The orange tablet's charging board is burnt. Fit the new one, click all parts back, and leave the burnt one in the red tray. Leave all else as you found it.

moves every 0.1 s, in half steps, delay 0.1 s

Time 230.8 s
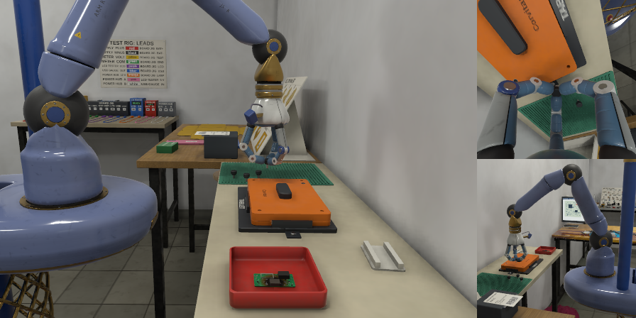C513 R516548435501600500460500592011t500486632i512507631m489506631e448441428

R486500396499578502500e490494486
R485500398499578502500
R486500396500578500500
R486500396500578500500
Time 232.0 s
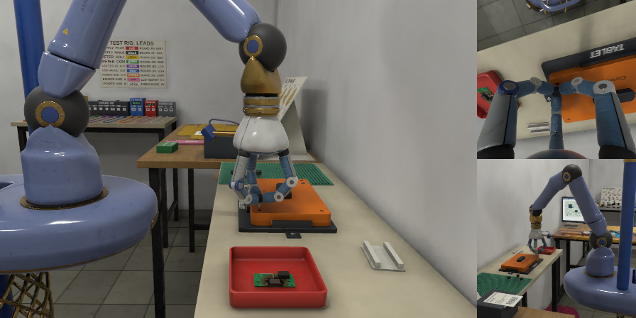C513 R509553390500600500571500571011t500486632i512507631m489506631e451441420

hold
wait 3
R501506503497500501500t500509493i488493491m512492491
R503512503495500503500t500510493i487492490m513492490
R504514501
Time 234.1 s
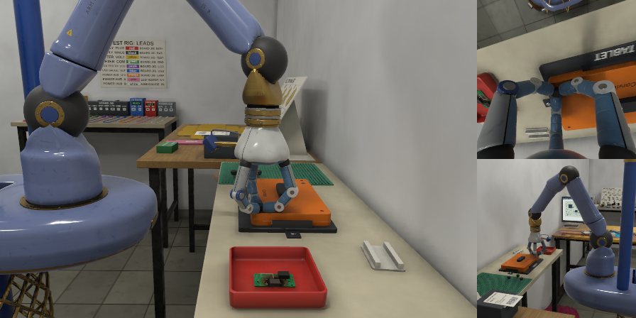C513 R510557391499600497570503571010t500487631i511506631m489506630e454443421

R500496500t500499500i500500499m500500499
Rt500499499i500500499m499500499
R500496500t500499499i500500499
R500494500m500500499
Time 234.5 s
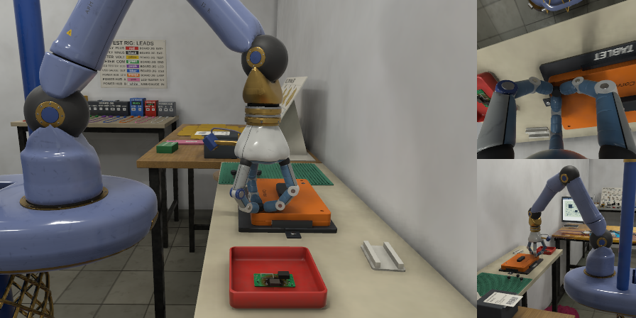C513 R510557391499600497570503571014t500485631i513507631m487507631e454443421

R500490500
R500486500
R500484500t500501502i502501502m501500502
R500488500t500503502m502499502
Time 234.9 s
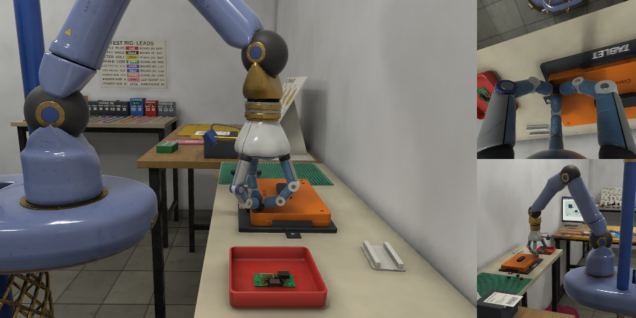C513 R510555391499600497570502571014t500485631i512507631m487507630e453442420

R500492500t500503502
Rt500504501m504498501
Rt500505500m504498500
Rt500505500m504498500
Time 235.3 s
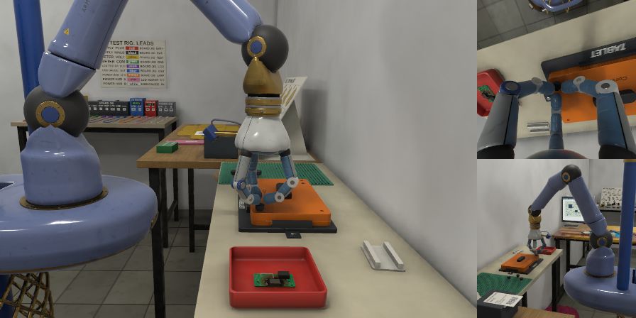C513 R510553391499600497570502571011t500488633i515508633m490505633e452442420

Rt500505500m505498500
R498502499t500505500m504498500
R498504499t500502498i496498498m503498498
R500506500t500504497i494496497m505496496
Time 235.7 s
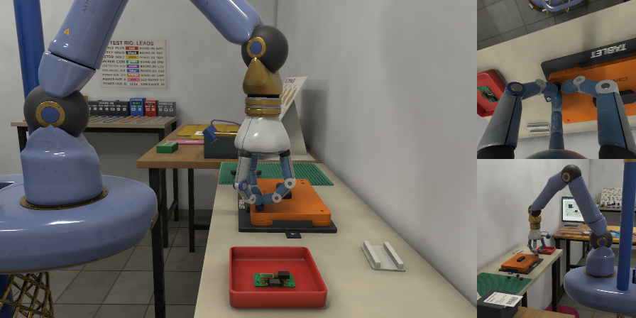C513 R510554391499600497570503571005t500493634i514508633m493505634e452442420

R500508500t500503497i495497498m504497496e510506508
R500510500m503497497
R500512500t500504497i497499499m505495496
Rt500509495i492496495m511492492
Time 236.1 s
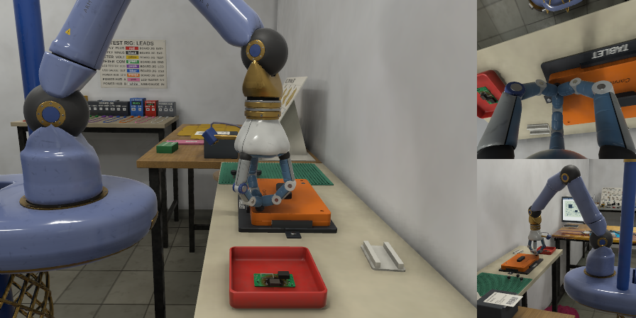C513 R510555391499600497570502571001t500494632i510505631m494506632e453442421

Rt500512492i488493490m515489487
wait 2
Ri489494491
hold
R499506502
R499492502
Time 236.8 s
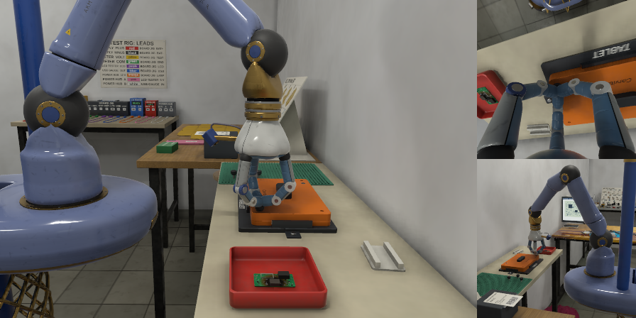C513 R510555390499600497570502571000t500496631i508504630m496505631e453443421

R499478508499504502500m513490489
R501468536500518500500t500504496i494497495m508493493
R503470566501532498500t500493500i502502500m497499499
R505482592503544499500t500486501i508505502m489504501
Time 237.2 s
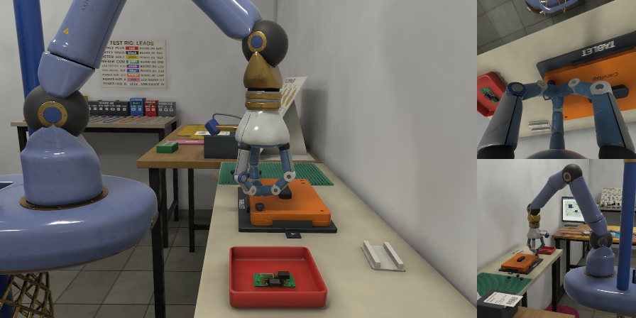C513 R510550398499600497578502562000t500494631i508504630m495505631e448441424

R506494605503552499500t500487502i509506503m488505502
R506500611503556499500
R505500613503556499500
R506498611503554499500t500499500
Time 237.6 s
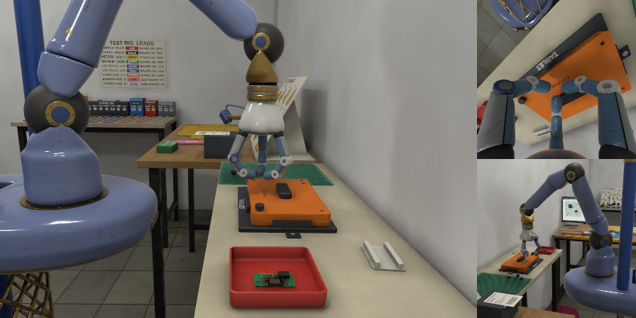C513 R511549420499600498596501528022t500481633i516510633m484509633e445440431

R506500611503554499500e493510548
R504500611503556499500e495512553
R506500611503556499500
R504500609503556499500
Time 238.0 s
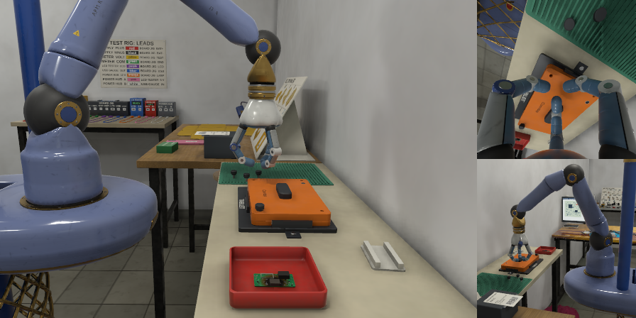C513 R513549443500600499599500488023t500481633i517510633m484510633e444443442

R504502609503554499500
R504512602503550499500
R503524587503544499500
R502532551503526499500
